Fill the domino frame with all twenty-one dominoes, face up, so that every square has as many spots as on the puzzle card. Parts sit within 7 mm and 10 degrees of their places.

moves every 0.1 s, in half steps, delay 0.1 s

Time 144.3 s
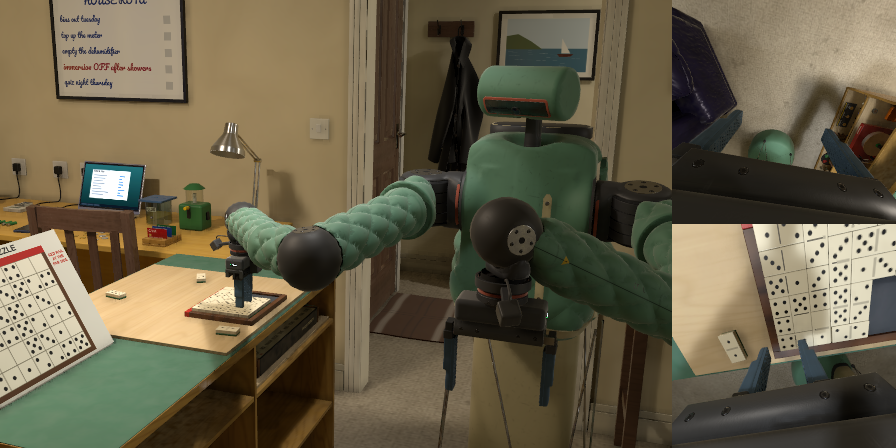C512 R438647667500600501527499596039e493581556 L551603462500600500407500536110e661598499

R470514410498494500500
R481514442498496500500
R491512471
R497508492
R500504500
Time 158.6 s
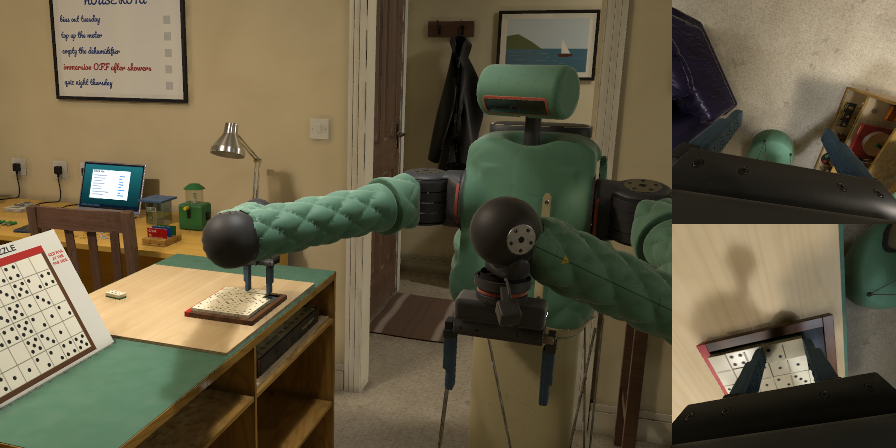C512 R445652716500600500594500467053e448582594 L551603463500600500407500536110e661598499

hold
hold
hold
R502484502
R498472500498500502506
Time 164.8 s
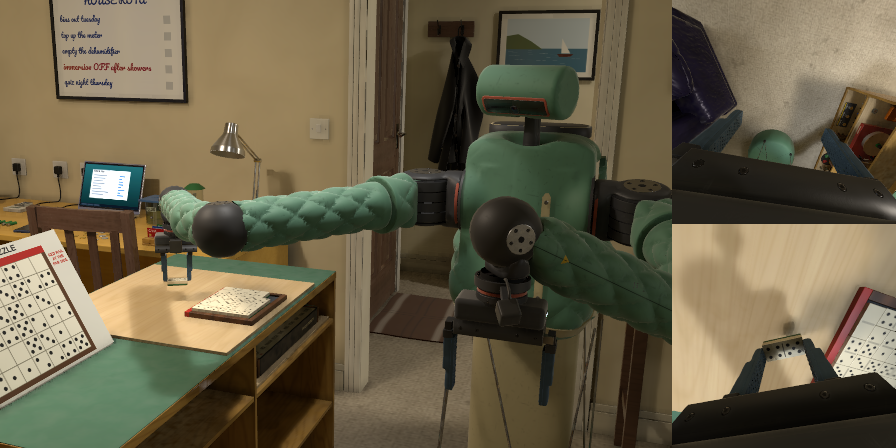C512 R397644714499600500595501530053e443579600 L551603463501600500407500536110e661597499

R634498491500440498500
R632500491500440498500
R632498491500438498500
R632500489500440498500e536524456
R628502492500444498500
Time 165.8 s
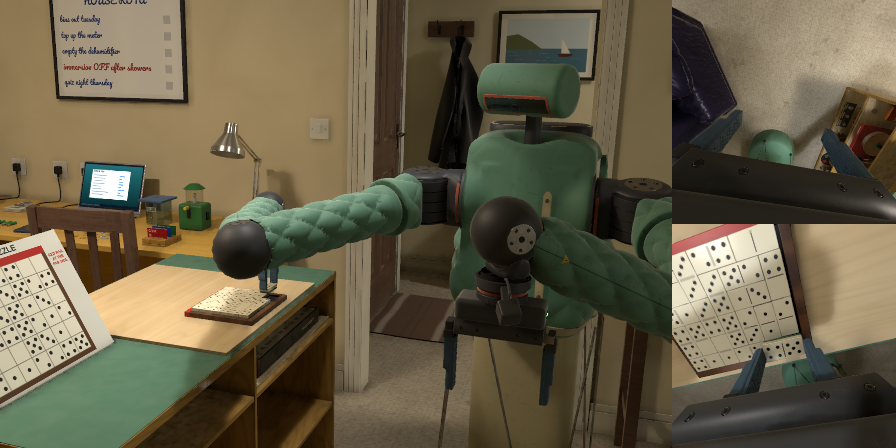C512 R454647710499600500534500594053e454586587 L551603463500600500407500536110e661597499

R504508501500498500500
hold
R502498502
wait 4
R502498500
hold
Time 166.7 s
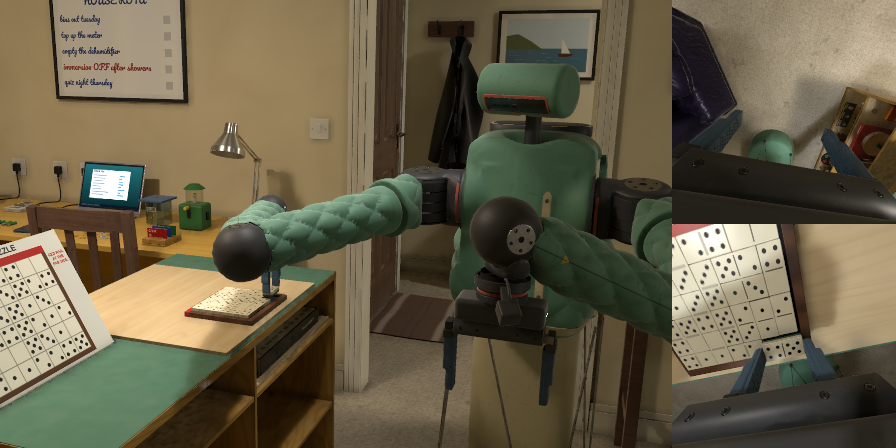C512 R455648710500600500533500594053e454586587 L551603463500600500407500536110e661597499

R502498502
hold
hold
hold
R504504501
R504512501
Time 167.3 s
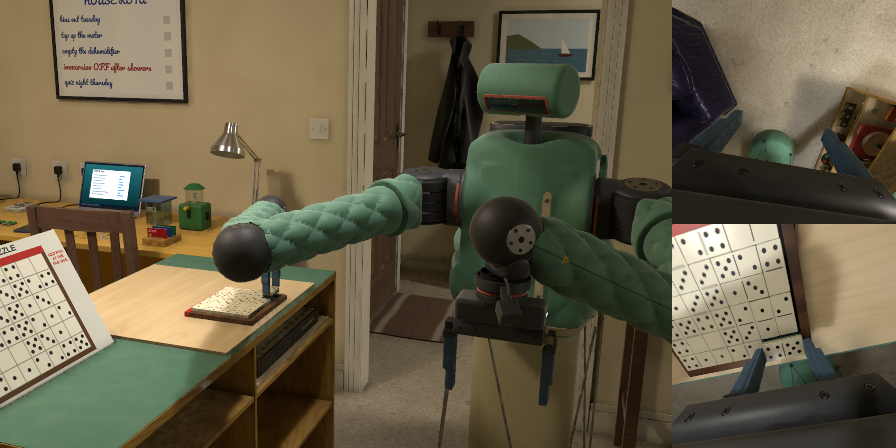C512 R455649710500600500533500594053e454587587 L551603463500600500407500536110e661597499

R500514500
R498512498
R498506500
R498502500500500500514
R500498500500502500507
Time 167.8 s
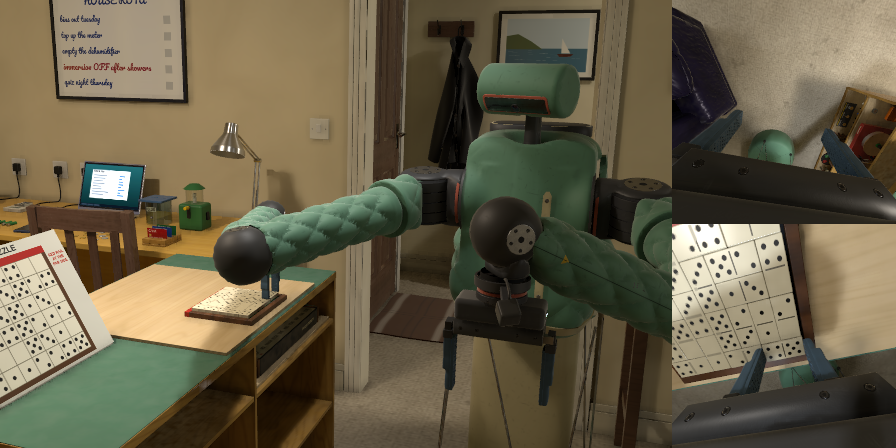C512 R454652710500600500533500594054e454588587 L551603463500600500407500536110e661597499

hold
R502498502500500500500
hold
hold
R502482502
R500464500500500500490
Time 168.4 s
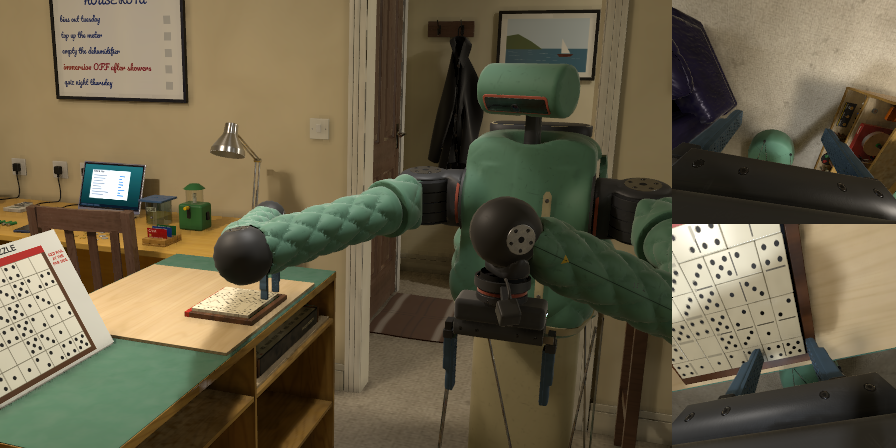C512 R454651709500600500534500594060e454587587 L551603463501600500407500536110e661597499

R493440493
R485422482
R473408472e538470458
R464406463
R459416460
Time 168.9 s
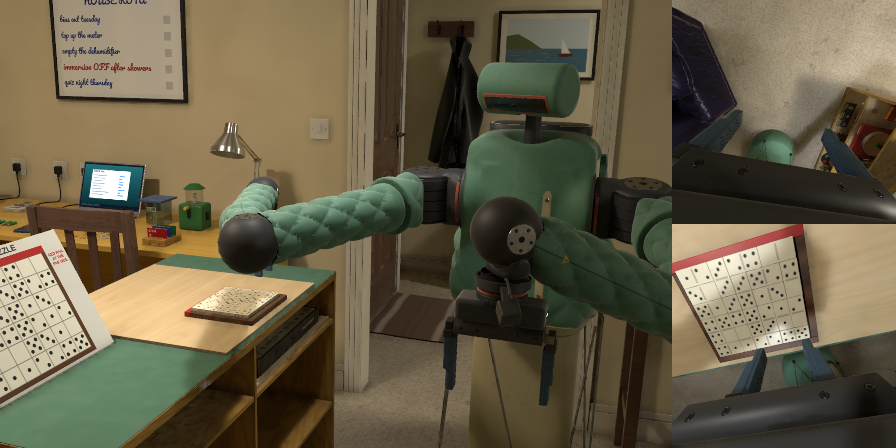C512 R448630703500600500533500594050e459578581 L551603463500600500407500536110e661597499

R464434463
R474454474
R483470484
R493484493
hold
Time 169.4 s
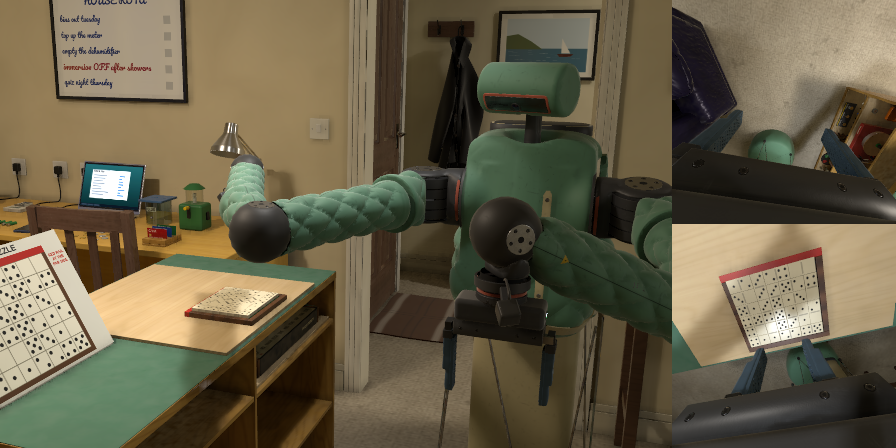C512 R441619697500600500534500594050e464573576 L551603463501600500407500536110e661597499

hold
hold
hold
hold
hold
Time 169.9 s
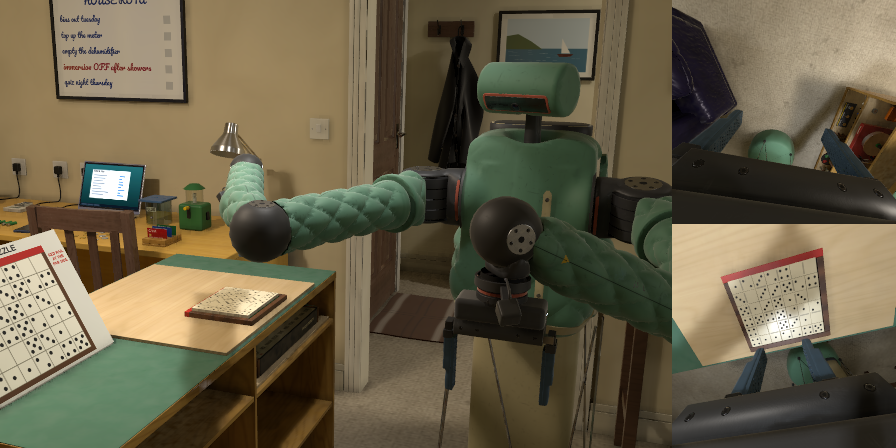C512 R441619696500600500534500594050e464573576 L551603463500600500407500536110e661597499

hold
hold
hold
hold
hold
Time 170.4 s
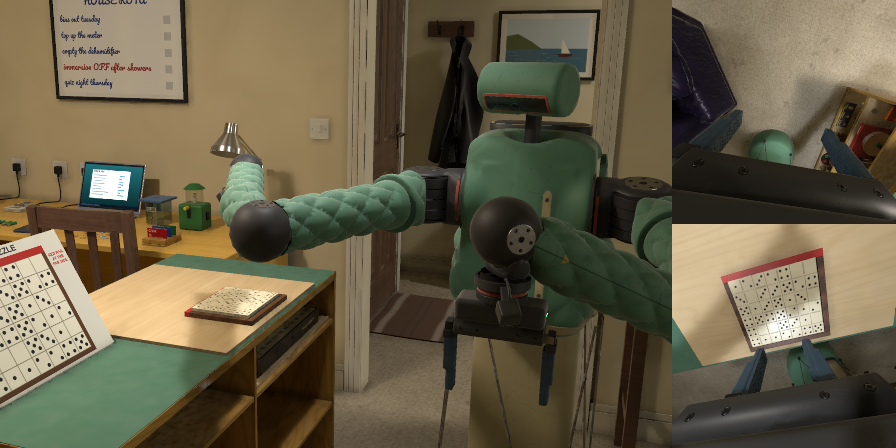C512 R441619696500600500534500594050e464573576 L551603463500600500407500536110e661597499

done
